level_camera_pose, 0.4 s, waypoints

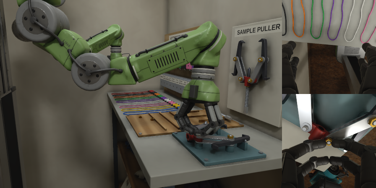R 147 215 545, -9 99 -11, 76 0 -65, 8, tips 18 -12 130, 18 12 131, -18 7 128, -18 -8 129. L -137 140 1200, 0 100 0, 31 0 -95, 126, tips 18 74 147, 18 -74 147, -18 -74 147, -18 74 147. Base. Camera 259, 0 18 98, 100 1 0
R537554386491599489576500435008t500500500i500500500m500500500r500500500 L466535550500600500531500405126t500500500i500500500m500500500r500500500 B500500500

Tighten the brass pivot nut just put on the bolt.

R535554388486599494541500409000t500504498i500495497m500499500r500501499
